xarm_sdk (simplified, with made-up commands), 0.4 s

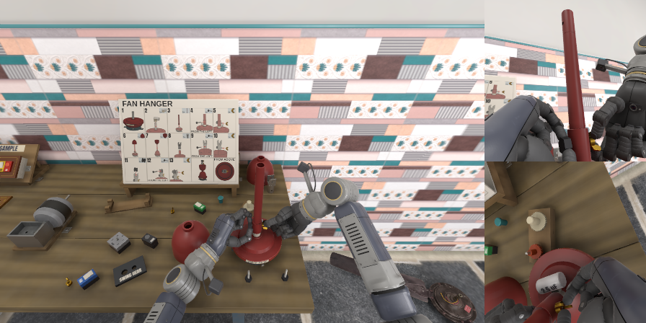R 521 -59 851, -23 91 -35, 51 -20 -84, 1, tips 17 35 106, 18 57 109, 7 45 63, -11 43 56, -22 42 51. L 534 -28 851, 49 -81 -33, -57 0 -82, 5, tips 20 -32 106, 19 -60 108, 6 -45 63, -10 -43 56, -22 -41 51. Base. Head 0 36. Camera 121 0 1378, 81 0 -59, 0 -100 0
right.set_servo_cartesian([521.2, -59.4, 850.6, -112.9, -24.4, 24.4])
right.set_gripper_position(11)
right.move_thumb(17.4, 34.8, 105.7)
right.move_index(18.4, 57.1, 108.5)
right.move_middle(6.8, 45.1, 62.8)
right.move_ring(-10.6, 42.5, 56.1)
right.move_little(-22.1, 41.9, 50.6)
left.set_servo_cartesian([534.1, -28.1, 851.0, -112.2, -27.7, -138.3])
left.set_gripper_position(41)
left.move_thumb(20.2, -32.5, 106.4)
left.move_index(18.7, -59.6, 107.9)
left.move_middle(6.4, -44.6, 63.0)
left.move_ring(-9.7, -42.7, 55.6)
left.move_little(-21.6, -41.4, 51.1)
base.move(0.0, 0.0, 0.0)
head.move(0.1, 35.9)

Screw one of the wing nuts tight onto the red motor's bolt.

right.set_servo_cartesian([523.6, -74.6, 847.8, -132.8, -42.8, 42.0])
right.set_gripper_position(69)
right.move_thumb(17.3, 30.8, 106.2)
right.move_index(17.3, 62.1, 108.4)
right.move_middle(6.8, 44.6, 64.8)
right.move_ring(-10.7, 42.2, 57.1)
right.move_little(-21.9, 41.5, 52.0)
left.set_servo_cartesian([532.1, -28.8, 849.4, -123.8, -37.6, -132.1])
left.set_gripper_position(0)
left.move_thumb(20.2, -47.5, 99.4)
left.move_index(21.6, -44.1, 97.9)
left.move_middle(6.4, -44.6, 62.9)
left.move_ring(-9.9, -42.9, 55.2)
left.move_little(-21.2, -41.4, 51.1)
